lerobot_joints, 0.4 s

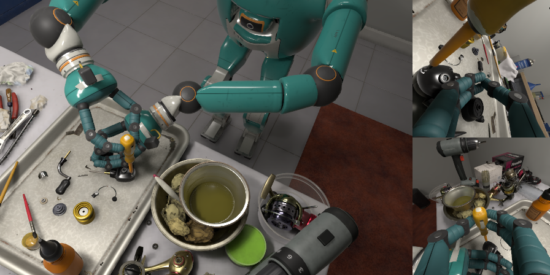R joints 127 44 -69 38 -48 61 -140, 787 -18 896, 30 80 -51, 91 -40 -9, 16, tips 0 -18 145, 12 15 145, -12 16 145. L joints 117 35 -76 71 -155 35 36, 796 -94 782, 81 -46 -35, 1 -60 80, 0, tips 0 8 144, 12 -1 145, -12 -2 146. Torso joints 228. Camera 1026 223 1375, -55 -20 -81, -46 88 9
{"right_j1.pos": 127.3, "right_j2.pos": 43.7, "right_j3.pos": -68.6, "right_j4.pos": 37.7, "right_j5.pos": -47.6, "right_j6.pos": 60.6, "right_j7.pos": -139.9, "right_grip.pos": 13, "right_thumb_x.pos": 0.0, "right_thumb_y.pos": -17.6, "right_thumb_z.pos": 144.8, "right_index_x.pos": 11.5, "right_index_y.pos": 15.0, "right_index_z.pos": 145.5, "right_middle_x.pos": -11.5, "right_middle_y.pos": 15.6, "right_middle_z.pos": 145.5, "left_j1.pos": 116.5, "left_j2.pos": 35.0, "left_j3.pos": -76.2, "left_j4.pos": 70.6, "left_j5.pos": -154.9, "left_j6.pos": 34.8, "left_j7.pos": 35.9, "left_grip.pos": 0, "left_thumb_x.pos": 0.0, "left_thumb_y.pos": 7.8, "left_thumb_z.pos": 144.4, "left_index_x.pos": 11.5, "left_index_y.pos": -0.6, "left_index_z.pos": 145.0, "left_middle_x.pos": -11.5, "left_middle_y.pos": -2.0, "left_middle_z.pos": 146.1, "t1.pos": 228.4}

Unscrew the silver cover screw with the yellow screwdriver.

{"right_j1.pos": 127.2, "right_j2.pos": 43.1, "right_j3.pos": -68.6, "right_j4.pos": 36.5, "right_j5.pos": -47.4, "right_j6.pos": 61.4, "right_j7.pos": -140.7, "right_grip.pos": 1, "right_thumb_x.pos": 0.0, "right_thumb_y.pos": 5.1, "right_thumb_z.pos": 133.9, "right_index_x.pos": 11.5, "right_index_y.pos": -4.7, "right_index_z.pos": 136.6, "right_middle_x.pos": -11.5, "right_middle_y.pos": -0.6, "right_middle_z.pos": 139.2, "left_j1.pos": 115.8, "left_j2.pos": 34.8, "left_j3.pos": -75.8, "left_j4.pos": 70.1, "left_j5.pos": -156.1, "left_j6.pos": 34.2, "left_j7.pos": 36.7, "left_grip.pos": 0, "left_thumb_x.pos": 0.0, "left_thumb_y.pos": 6.3, "left_thumb_z.pos": 143.9, "left_index_x.pos": 11.5, "left_index_y.pos": -1.8, "left_index_z.pos": 145.4, "left_middle_x.pos": -11.5, "left_middle_y.pos": -1.6, "left_middle_z.pos": 145.9, "t1.pos": 228.2}
